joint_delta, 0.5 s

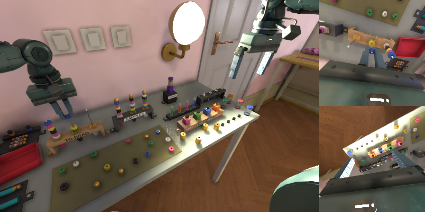R joints -23 126 27 82 -57 94 -171, 439 -445 1032, 0 0 -100, 0 100 0, 110. L joints 108 30 -106 76 107 -88 58, 548 177 910, 1 0 -100, -26 97 0, 17. Torso joints 265. Base. Camera 113 -26 1209, 77 -24 -59, -30 -96 0

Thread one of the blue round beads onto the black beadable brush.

R500500500499500501500500 L467502477513483548506511 B500500500
